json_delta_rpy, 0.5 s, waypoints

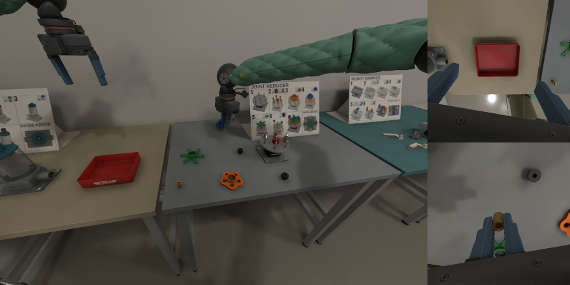R 733 75 133, 0 0 -100, -69 -72 0, 14. L 554 522 343, 0 1 -100, 11 -99 -1, 110. Base. Camera 147 21 451, 80 15 -58, 19 -98 0

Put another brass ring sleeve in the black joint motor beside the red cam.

{"right": {"position": {"x": -30.9, "y": -182.3, "z": 17.5}, "rotation": {"roll": -0.1, "pitch": 0.0, "yaw": 0.0}, "grip": 0.00}, "left": {"position": {"x": 0.3, "y": 0.7, "z": -0.5}}}
